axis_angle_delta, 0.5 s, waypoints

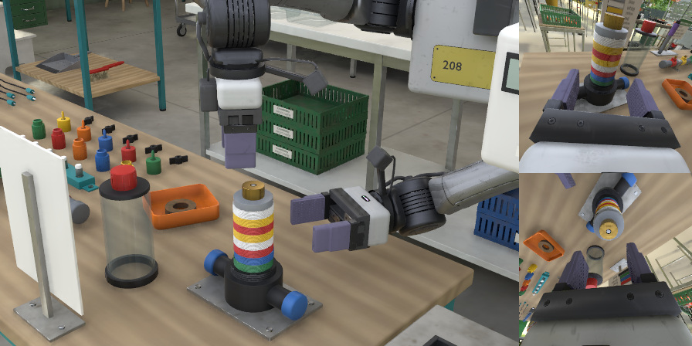R 642 -200 234, 0 0 -100, 81 58 0, 60. L 574 -123 108, 75 -66 0, -66 -75 0, 74. Base. Camera 1366 242 582, -79 -45 -41, -49 87 0

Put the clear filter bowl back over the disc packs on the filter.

right position: 1.8 -10.1 -1.2; rotation: 0.00 0.00 1.00 57.3
left position: 0.0 0.0 0.0; rotation: 0.50 0.77 0.39 0.1
base: 0.0 0.0 0.0
